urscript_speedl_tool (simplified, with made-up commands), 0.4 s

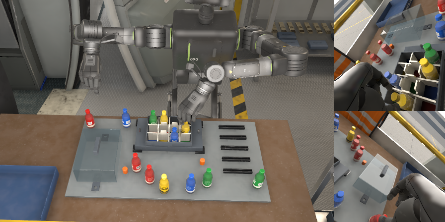R -267 873 946, 0 100 -6, -3 -6 -100, 20, tips 15 23 125, 15 71 125, 6 44 75, -10 40 66, -22 39 60. L 78 963 861, -4 100 -2, 73 4 68, 16, tips 15 -25 125, 15 -67 126, 7 -44 65, -10 -42 58, -22 -41 53. Base. Camera 1087, 0 73 69, 100 0 0

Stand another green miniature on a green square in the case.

right: speedl(in_tool([0.001, 0.000, 0.000, 0.00, 0.00, 0.00]), a=5)
right: rq_move(203)
right: set_thumb([0.000, 0.000, 0.000])
right: set_index([0.000, 0.000, 0.000])
right: set_middle([0.000, 0.000, 0.000])
right: set_ring([0.000, 0.000, 0.000])
right: set_little([0.000, 0.000, 0.000])
left: speedl(in_tool([-0.201, 0.018, -0.025, 0.00, -0.01, -0.15]), a=5)
left: rq_move(206)
left: set_thumb([0.000, -0.004, 0.000])
left: set_index([0.000, 0.000, 0.000])
left: set_middle([-0.002, 0.001, 0.013])
left: set_ring([0.000, 0.002, 0.013])
left: set_little([0.001, 0.002, 0.011])
set_base([0.000, 0.000, 0.000])
